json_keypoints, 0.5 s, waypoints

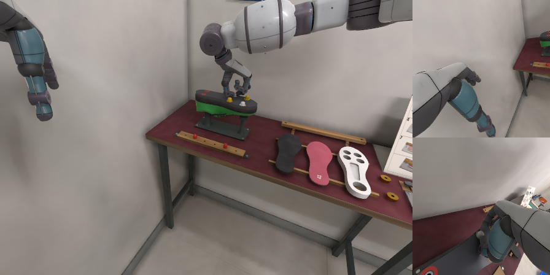R 699 -322 157, 0 0 -100, -33 -94 0, 1, tips 18 43 133, 28 72 134, 9 56 79. L 536 270 336, 0 0 -100, -100 0 0, 119, tips 21 13 152, 30 -130 154, 6 -130 154. Base. Camera 86 195 497, 69 -43 -58, -50 -86 4
{"right": {"points": [699.4, -322.5, 277.0, 702.6, -312.5, 157.0, 695.8, -332.0, 157.0], "thumb": [17.9, 42.5, 132.8], "index": [28.3, 71.7, 134.5], "middle": [8.8, 55.6, 78.9]}, "left": {"points": [536.0, 270.0, 456.4, 466.6, 270.0, 336.3, 605.6, 270.0, 336.5], "thumb": [21.4, 13.5, 151.9], "index": [29.9, -129.6, 153.6], "middle": [5.8, -130.1, 154.5]}, "base": [0.0, 0.0, 0.000]}

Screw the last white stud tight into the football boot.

{"right": {"points": [702.6, -322.5, 276.5, 706.6, -308.4, 156.5, 697.0, -335.9, 156.5], "thumb": [19.4, 35.2, 132.8], "index": [28.4, 78.9, 134.7], "middle": [8.8, 55.6, 79.9]}, "left": {"points": [537.2, 269.5, 455.8, 467.6, 269.5, 335.8, 606.6, 269.6, 335.8]}, "base": [-0.1, -0.1, 0.000]}
